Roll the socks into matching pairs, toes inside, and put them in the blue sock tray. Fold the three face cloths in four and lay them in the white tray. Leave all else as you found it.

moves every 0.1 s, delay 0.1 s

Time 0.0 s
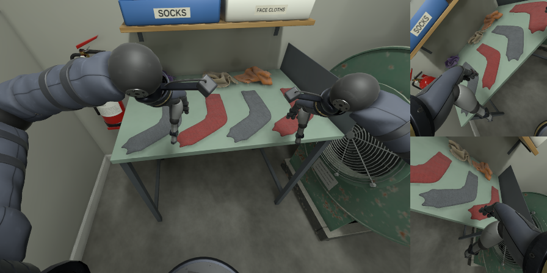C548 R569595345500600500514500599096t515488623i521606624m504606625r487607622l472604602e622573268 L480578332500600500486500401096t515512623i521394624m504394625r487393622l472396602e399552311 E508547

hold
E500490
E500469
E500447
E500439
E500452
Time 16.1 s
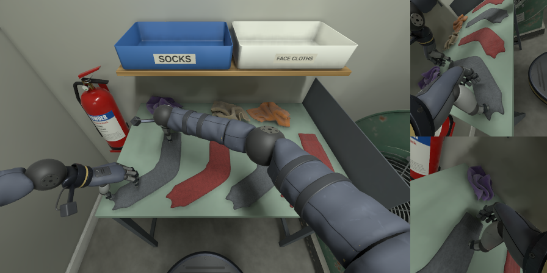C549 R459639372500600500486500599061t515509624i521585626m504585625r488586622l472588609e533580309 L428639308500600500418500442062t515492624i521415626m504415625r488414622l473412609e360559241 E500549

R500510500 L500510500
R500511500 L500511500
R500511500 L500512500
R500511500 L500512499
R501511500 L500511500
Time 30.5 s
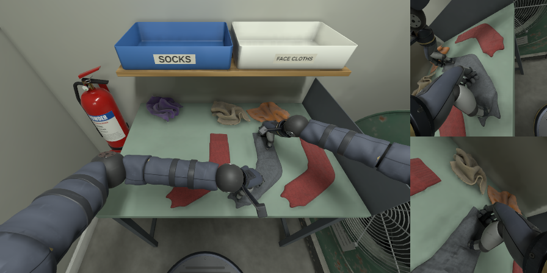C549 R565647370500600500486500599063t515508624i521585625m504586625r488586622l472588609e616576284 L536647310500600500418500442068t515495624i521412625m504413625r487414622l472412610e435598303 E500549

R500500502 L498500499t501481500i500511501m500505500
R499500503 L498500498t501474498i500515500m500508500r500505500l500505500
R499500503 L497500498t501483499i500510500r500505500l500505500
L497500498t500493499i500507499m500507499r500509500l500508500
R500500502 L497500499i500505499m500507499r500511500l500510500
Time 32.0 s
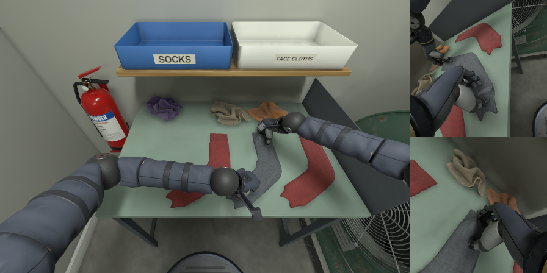C549 R565647374500600500486500599063t515508624i521585625m504586625r488586622l472588609e613577286 L533647307500600500418500442033t515477624i521430625m504429625r487434621l473433610e432598302 E500549

hold
R500487500 L500494501e500494504
R500474500500499500500 L500488500t500501501
R500467500500498500500 L500486499t500505501i500495500m500496501r500490500l500490500
R502468498500495500500 L500487499t500513500i500487500m500488500r500482500l500482500
R509474493500490500500e512483491 L499490500t500513500i500486500m500487500r500483500l500481499
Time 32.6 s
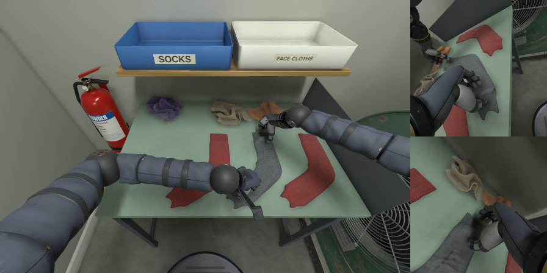C549 R565635374500600500482500598063t515508624i521585625m504586625r488586622l472588609e616572285 L533642308500600500418500442043t515482625i521425625m504424625r487425622l472424610e432595304 E500549

R517481487500485500500 L499494500i500490500r500489500
R525486480500483500500 L499497499
R531488475500483500500 L499498499l500499500
R533490471500483500500 L499498499
R533493470499482500500 L499498499
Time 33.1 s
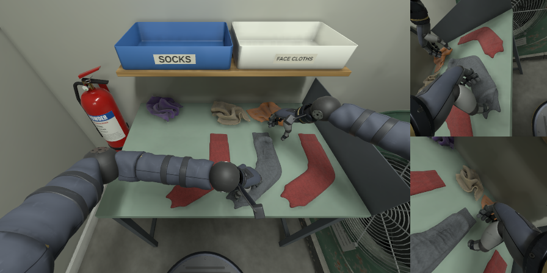C549 R576628364500600501458500591063t515508624i521585625m504586625r488586622l472588609e626565272 L532640307500600500418500442062t515492624i521415625m504415625r487415622l472412609e432594304 E500549

R530497470499482500500 L499498499
R526499470500482500500
R523500468500482500500 L499499500
R523500466499483500500
R522500464499483500500 L499499499
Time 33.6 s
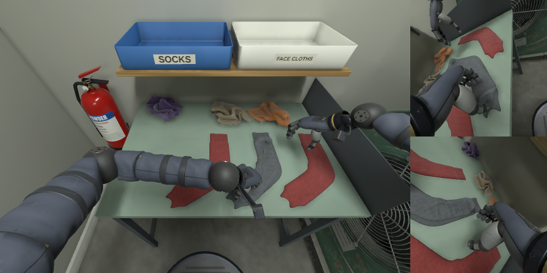C549 R591626348500600501431500572063t515508624i521585625m504586625r488586622l472588609e633562256 L532639307500600500418500442062t515492624i521415625m504415625r487415622l473412609e431594304 E500549

R521500463500482500500
R521500461500482500500
R520501461499483500500
R515500467499486500500 L499499500
R510500477500490500500
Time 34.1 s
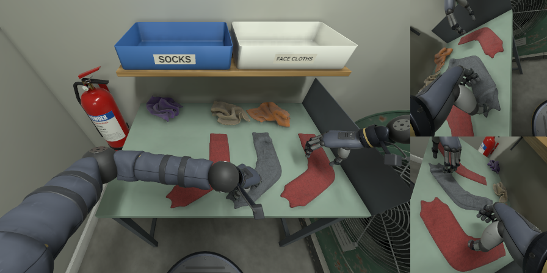C549 R603626327500600500411500546063t515508624i521585625m504586625r488586622l472588609e636558243 L532639307500600500418500442062t515492624i521415625m504415625r487415622l473412609e431594305 E500549

R505501488
hold
R500500500
hold
Lt500496500i500504500m500504500r500504500l500504500
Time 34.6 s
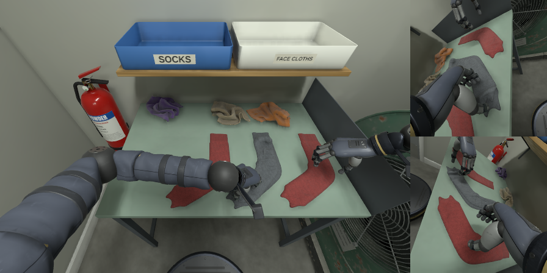C549 R604627323500600500409500542063t515508624i521585625m504586625r488586622l472588609e636557241 L532639307500600500418500442062t515492624i521415625m504415625r487415622l473412609e431594304 E500549

L499502499t500495500i500505500m500505500r500505500l500505500
L498504499501501499500i500505500r500505500l500505500
L498506498501501498500t500496500i500505500m500505500r500505500l500504500
L497507498501501498500t500501500i500501500m499500500r500503500l500503500
L497509499502501498500t500492499i500504499m500502500
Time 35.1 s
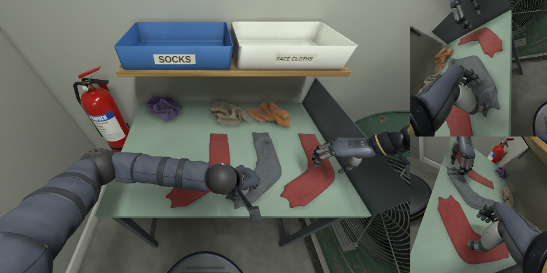C549 R604626323500600500409500542063t515508624i521585625m504586625r488586622l472588609e636557241 L531641306502600501418502443050t515486625i521422625m504421625r487422622l473419609e429596303 E500549

L498509499502501498500t500498500i500501500
L499508499t500493499i500504500m500502500
L499508500t500501500i500499500
L500509500
L500508500
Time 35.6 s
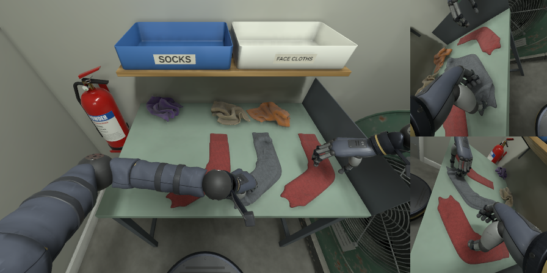C549 R604626323500600500409500542063t515508624i521585625m504586625r488586622l472588609e636557241 L531646306504600503417505444045t515482624i521423625m504423625r487422622l473420609e428599301 E500549

L500506500
L500504500
L500503500
hold
hold
Lt500496500i500504500m500504500r500505500l500505500
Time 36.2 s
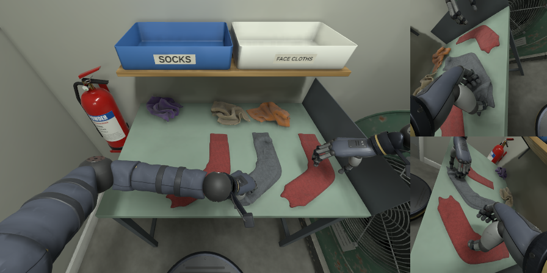C549 R604626323500600500409500542063t515508624i521585625m504586625r488586622l472588609e636557241 L531648306504600503417505444045t515483624i521423625m504424625r487423622l473421609e428599301 E500549

L501501501
L502501502t500496500m500504500r500505500l500505500
L503501502t500496500i500504500m500504500r500505500l500505500
L503500502m500504500r500505500l500505500
L502500502t500496500i500504500m500504500r500505500l500505500
L502501502t500496500i500503500m500504500r500505500l500505500
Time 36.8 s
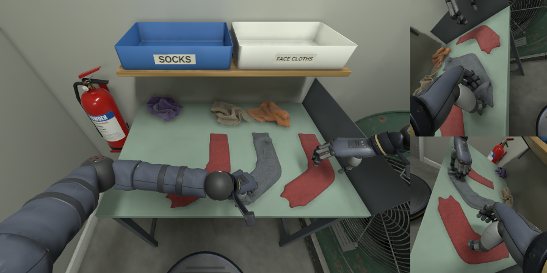C549 R604626323500600500409500542063t515508624i521585625m504586625r488586622l472588609e636557241 L532648307504600503417505444034t515478624i521429625m504430625r487430622l472429609e429599301 E500549

L502501501t500496500i500503500m500504500r500505500l500505500
L502500501t500496500i500503500m500504500r500505500l500505500
L502501502t500496500i500503500m500504500r500506500l500505500
L503501502t500496500m500504500r500506500l500505500
L503500502t500496500i500503501m500504501r500506500l500505500
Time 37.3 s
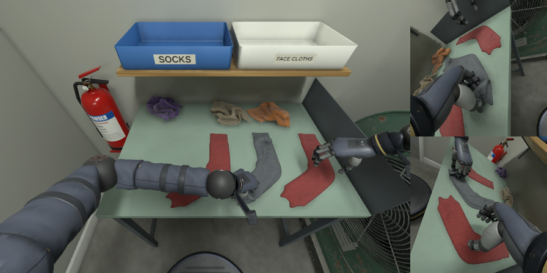C549 R604626323500600500409500542063t515508624i521585625m504586625r488586622l472588609e636557241 L533648308504600503417505444023t515473624i521435625m504436625r487438622l472436609e430599301 E500549

Lt500496500m500504501r500506500l500505500e502497503
L502501501t500496500i500503501m500504501r500506500l500505500
L503501502t500495500i500505500m500505500r500506500l500505500
Lt500495500i500505500m500505500r500506500l500506500
L501501501t500495500i500505500m500505500r500506500l500506500
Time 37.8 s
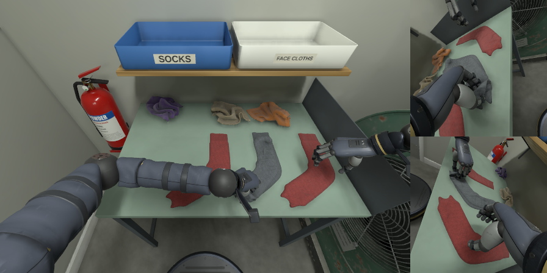C549 R604626323500600500409500542063t515508624i521585625m504586625r488586622l472588609e636557241 L535647309504600503417505444011t515468624i521441625m504443625r487447622l472444609e432598302 E500549

Lt500495500i500505500m500505500l501506500
Lt500495500i500505500m500505500
Lt500494500i500506500m500505500
Lt500493499i500506499m500506499
L499502500500500500500i500508498m500506499
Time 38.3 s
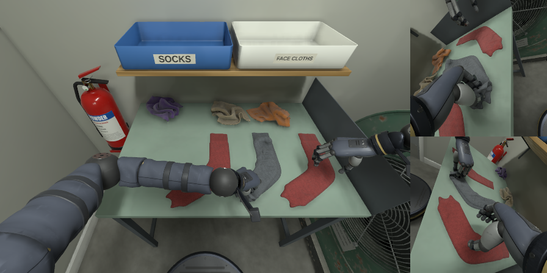C549 R604626323500600500409500542063t515508624i521585625m504586625r488586622l472588609e636557241 L535647309504600503417505444003t515465626i521446627m504448626r487452622l473451609e432598302 E500549

Lt501486496m500504498
Lt503472489i499515494m501507496
L499501500t505459480i497521490m501511494
L501498501498500503500t506457477i497523489m501512493
L503493502496500506500
L506488504494500509500t505458478
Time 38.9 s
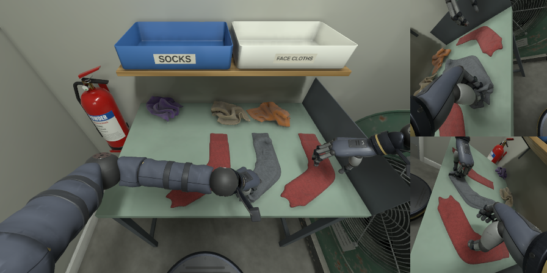C549 R604626323500600500409500542063t515508624i521585625m504586625r488586622l472588609e637557241 L535647309501600501417502444000t516462625i522447626m502451625r487453622l473451609e434596304 E500549

L508485505493500511500t505459478i497525488m503510495
L509486506492500512500
L509488506492500512500m503511495
L510490507492500512500
L511491508492500512500
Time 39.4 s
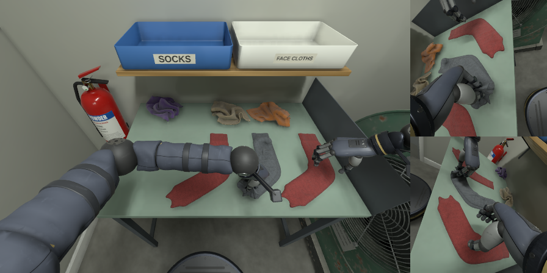C549 R604626323500600500409500542063t515508624i521585625m504586625r488586622l472588609e636557241 L539640312479597486420475446000t516461625i522446627m503451625r487453622l473451609e449587308 E500549

L513493508492500512500t504459478m502511494
L513495508492500512500
L510497507494500509500
L507498505496500506500
L503499502498500503500
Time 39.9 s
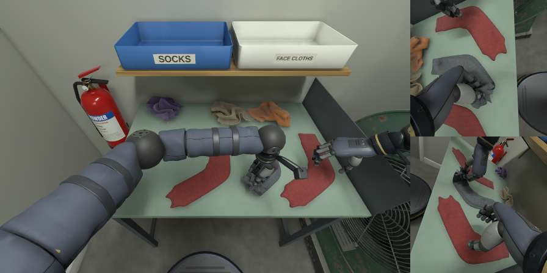C549 R604626323500600500409500542063t515508624i521585625m504586625r488586622l472588609e636557241 L544637315463589475426455450000t517461625i523446627m505450626r487453622l473451609e464581308 E500549

hold
hold
hold
hold
hold
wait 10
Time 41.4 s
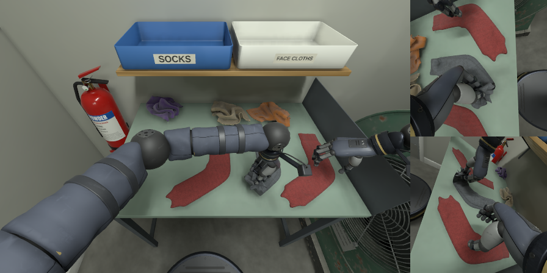C549 R604626323500600500409500542063t515508624i521585625m504586625r488586622l472588609e636557241 L544637315461588474427453450000t517461625i523446627m505450626r487453622l473451609e465581307 E500549

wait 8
R498500502500499500500 L498499501 B500500499
B500500496
R498500502 L498500501500499500500 B500500493
R498500502 L498500501 B500500490
R496499504500499500500 L496500501500499500500 B500500489
R493499506500498500500 L494500502500498500500 B500500486
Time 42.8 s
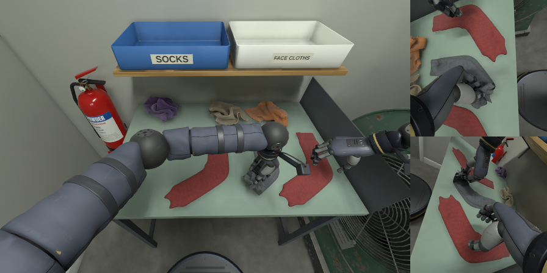C549 R603626325500600500409500541063t515508624i521585625m504586625r488586622l472588609e636558242 L543637316462588473427453450000t517461625i523446627m505450626r487453622l473451609e464581308 E500549

R491500508500498500500 L492500504500498500500 B500500484
R489500509500497500500 L490500504500497500500e491496504 B500500483
R488500510500497500500 L489500504500497500500e490497504 B500500482
R486500512500497500500 L488500505500497500500 B500500480
R486500513500497500500 L487500505499496500500 B500500478
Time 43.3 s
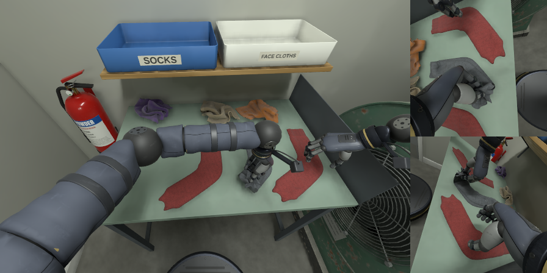C549 R598626329500600500407500537063t515508624i521585625m504586625r488586622l472588609e635560248 L539637318463589472430454446000t517461625i523446627m505450626r487453622l473451609e459581310 E500549

R485499513500496500500e496503518 L486499505499496500500 B500500477
R483499513500495500500 L484500505500496501500 B500500476
R481500514500495500500 L483500506500496501500 B500500476
R480501515500496500500 L483500506500496500500 B500500476
R480500515500496500500 L482500505500495500500 B500500476
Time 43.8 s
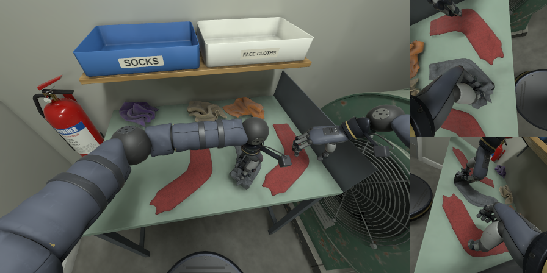C549 R589626337500600500404500529063t515508624i521585625m504586625r488586622l472588609e632563258 L531636321465588469434453441000t517461625i523446627m505450626r487453622l473451609e451581311 E500549

R479499515500495500500 L482500505500495500500 B500500476
R479499514501495500500 L482500505500495500500 B500500477
R479500513501495500500 L482500504500495500500 B500500478
R480500513500496500500 L482500504500496500500 B500500479
R480500512500496500500 L483499504500496500500 B500500480
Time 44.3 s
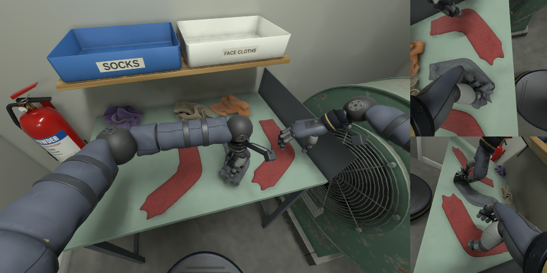C549 R578626344500600500402500521063t515508624i521585625m504586625r488586622l472588609e628566269 L521637323468588466440453435000t517461625i523446627m505450626r487453622l473451609e442582311 E500549

R481500511500496500500 L484499503500496500500 B500500481
R482500510500496500500 L485500503500496500500 B500500483
R483499509500496500500 L486500502499496500500 B500500485
R483499508500496500500 L487500502499496501500 B500500487
R485500507500497500500e492499512 L488500501500497501500 B500500489
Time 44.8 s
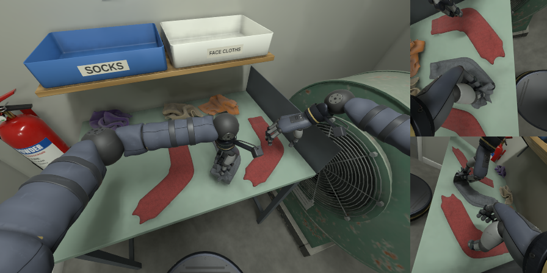C549 R568626350500600500401500513063t515508624i521585625m504586625r488586622l472588609e622568278 L513636325471588463445453431000t517461625i523446627m505450626r487453622l473451609e434583310 E500549

R488500506500498500500 L489500501500498500500 B500500492
R489500505500498500500 L491500501500498500500 B500500494
R491500504500498500500 L493500501500498500500e493497500 B500500496
R493499503 L495500500
R495499502500499500500 L496500500500499500500
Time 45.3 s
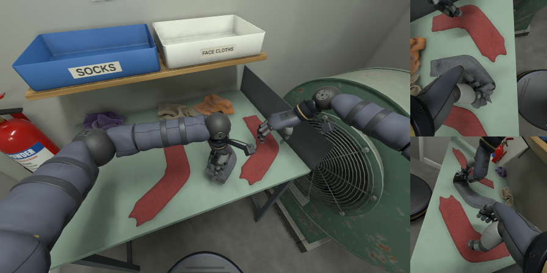C549 R562626353500600500400500509063t515508624i521585625m504586625r488586622l472588609e619568283 L508637325472588462448453429000t517461625i523446627m505450626r487453622l473451609e430582310 E500549

R496500502 L497500500
L497500500500499500500
L499500500
hold
R499500500 L500499500
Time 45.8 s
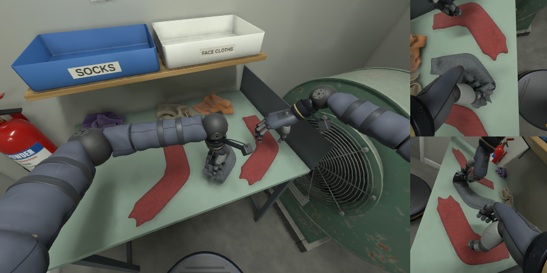C549 R561626353500600500400500509063t515508624i521585625m504586625r488586622l472588609e618568284 L507637325473588462449453428000t517461625i523446627m505450626r487453622l473451609e429582310 E500549

hold
R500500499 L500500500
hold
R500500500 L500500500
L502500502498500501500
L505500506496500503500
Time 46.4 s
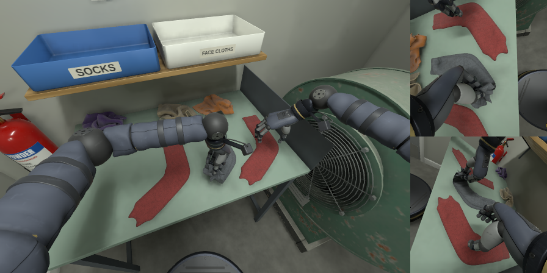C549 R561626353500600500400500509063t515508624i521585625m504586625r488586622l472588609e618569284 L507637325472588462449453428000t517461625i523446627m505450626r487453622l473451609e429582310 E500549

L508502510493500506500
L511503513490501508500
L512505513489501508500
L511506512489500508500
L509509511490500507500
